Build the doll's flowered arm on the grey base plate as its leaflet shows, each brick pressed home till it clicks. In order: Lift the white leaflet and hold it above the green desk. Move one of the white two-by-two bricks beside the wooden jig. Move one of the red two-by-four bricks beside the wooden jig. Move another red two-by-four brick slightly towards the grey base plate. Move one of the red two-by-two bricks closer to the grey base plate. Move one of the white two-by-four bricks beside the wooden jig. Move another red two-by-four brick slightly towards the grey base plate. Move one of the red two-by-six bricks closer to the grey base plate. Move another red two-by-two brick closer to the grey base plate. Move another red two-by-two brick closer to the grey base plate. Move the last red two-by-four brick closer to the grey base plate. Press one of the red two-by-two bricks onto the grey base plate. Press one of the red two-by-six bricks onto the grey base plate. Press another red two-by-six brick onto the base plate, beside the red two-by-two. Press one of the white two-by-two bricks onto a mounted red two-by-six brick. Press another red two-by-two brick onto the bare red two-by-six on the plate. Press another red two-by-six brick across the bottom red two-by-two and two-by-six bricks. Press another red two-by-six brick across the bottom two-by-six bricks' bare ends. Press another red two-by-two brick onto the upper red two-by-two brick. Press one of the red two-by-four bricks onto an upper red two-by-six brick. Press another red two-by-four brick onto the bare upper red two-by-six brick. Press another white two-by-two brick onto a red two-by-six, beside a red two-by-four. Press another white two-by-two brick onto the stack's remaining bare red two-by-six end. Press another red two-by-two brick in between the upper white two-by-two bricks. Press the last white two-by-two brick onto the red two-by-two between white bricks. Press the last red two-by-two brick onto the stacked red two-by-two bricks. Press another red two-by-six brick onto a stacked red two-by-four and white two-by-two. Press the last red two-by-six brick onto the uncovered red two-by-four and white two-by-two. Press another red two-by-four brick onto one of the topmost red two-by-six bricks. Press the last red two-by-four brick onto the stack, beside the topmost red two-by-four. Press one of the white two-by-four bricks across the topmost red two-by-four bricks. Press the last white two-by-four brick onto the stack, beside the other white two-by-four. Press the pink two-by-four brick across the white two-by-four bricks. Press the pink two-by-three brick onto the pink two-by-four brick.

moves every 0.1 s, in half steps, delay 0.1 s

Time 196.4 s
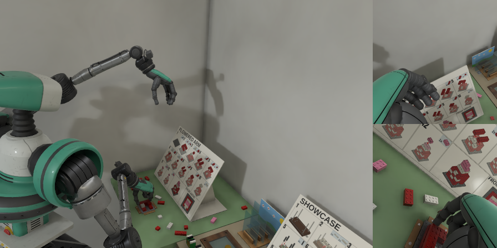C522 R461714529500600501587500549027t516518624i515576625m506545563r490543556l478542551e455685435 L481595538505593465409490460045t515483624i521423625m504423625r487423622l472420609e380584533

R506500501
R508500502
R508500502
hold
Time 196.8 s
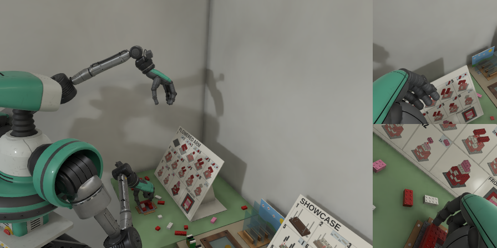C522 R461714530500600501587500549028t516517624i515575625m506545563r490543556l478542551e456685435 L481595537505593465409490460045t515483624i521423625m504423625r487423622l472420609e380584533

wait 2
R500500500t499506499i500495499
R497500498t500501500i500500501
R497500498t500499500i500501500
R497498498t500498500i500501500
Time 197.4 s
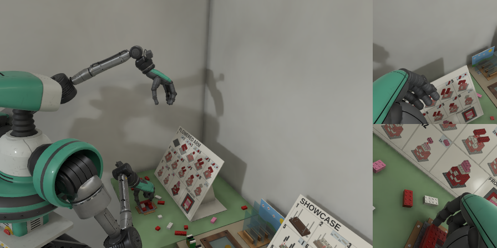C522 R461714530500600501587500549029t516516624i515576626m506545563r490543556l478542551e455685435 L481595537505593465409490460045t515483624i521423625m504423625r487423622l472420609e380584533

R498496499t500497500i500501499
R498490499t500497500i500502500
R500478500t500496500i500506500m500499504r500498504l500499503
R503470502501500498500i500505500m500500506r500499503
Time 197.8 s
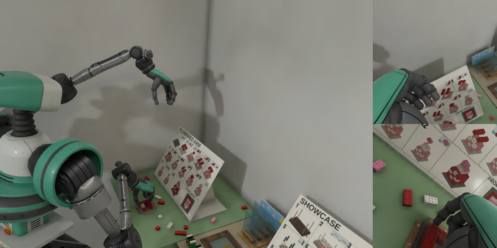C522 R461713529500600501587500549034t516513624i515578625m506545563r490543556l478542551e456685436 L481595537505593465409490460045t515483624i521423625m504423625r487423622l472420609e380584533

R519472511503500495500t499498500m500500506r500498507l501498506
R534478518505500491500i500501500m500500506r500500504l501500503
R535484516505500491500m500499505r500500504l500501503
R525488513504500493500r500500502l500500502
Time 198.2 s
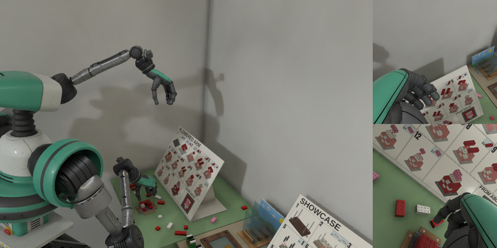C522 R466707532504600503587495549038t515510624i515583625m506544571r490541562l478540556e458684438 L481595537505594465409490460045t515483624i521423625m504423625r487423622l472420609e380584533

R512494507m500500502r500500502
R503498502501500498500
Rr500499501l501500501
Rr500499501l501500501
